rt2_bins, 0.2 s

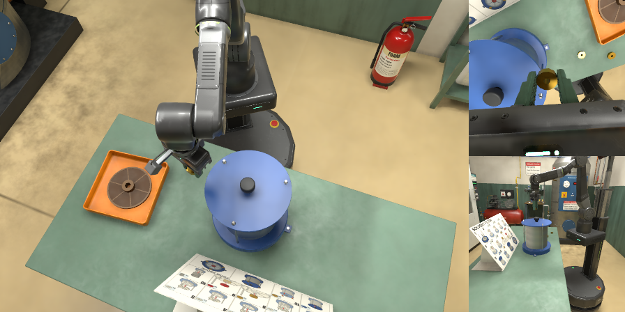R 488 -183 308, -1 0 -100, -77 -64 1, 29. Base. Camera 917 -110 1170, -45 4 -89, 20 98 -6

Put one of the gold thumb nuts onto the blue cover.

0 165 148 117 128 128 167 222 128 128 128
